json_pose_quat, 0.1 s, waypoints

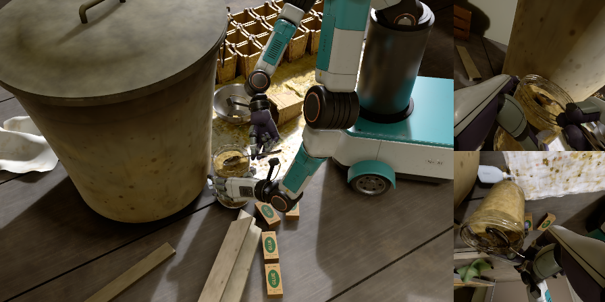R 348 276 203, 1 100 -3, -41 -2 -91, 0, tips 15 41 121, 24 53 121, 6 55 122, -8 29 64, -17 31 56. L 419 291 126, 43 -80 -43, -88 -47 0, 93, tips 11 16 118, 22 -114 112, 4 -102 123, -12 -97 119, -28 -112 91. Camera 182 1193 1204, 18 -67 -72, -98 -22 -4
{"right": {"position": [0.348, 0.276, 0.203], "rotation": [0.682, -0.701, 0.152, 0.143], "gripper": 0.000, "thumb": [0.015, 0.041, 0.121], "index": [0.024, 0.053, 0.121], "middle": [0.006, 0.055, 0.122], "ring": [-0.008, 0.029, 0.064], "little": [-0.017, 0.031, 0.056]}, "left": {"position": [0.419, 0.291, 0.126], "rotation": [0.274, 0.724, -0.436, 0.459], "gripper": 0.093, "thumb": [0.011, 0.016, 0.118], "index": [0.022, -0.114, 0.112], "middle": [0.004, -0.102, 0.123], "ring": [-0.012, -0.097, 0.119], "little": [-0.028, -0.112, 0.091]}}

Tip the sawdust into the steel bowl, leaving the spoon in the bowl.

{"right": {"position": [0.345, 0.271, 0.197], "rotation": [0.697, -0.712, 0.033, 0.073], "thumb": [0.017, 0.051, 0.117], "index": [0.022, 0.047, 0.119], "middle": [0.006, 0.051, 0.121], "ring": [-0.008, 0.029, 0.063], "little": [-0.016, 0.031, 0.057]}, "left": {"position": [0.419, 0.291, 0.127], "rotation": [0.275, 0.724, -0.436, 0.459], "thumb": [0.010, 0.013, 0.119], "index": [0.022, -0.115, 0.112], "middle": [0.004, -0.101, 0.123], "ring": [-0.012, -0.093, 0.120]}}
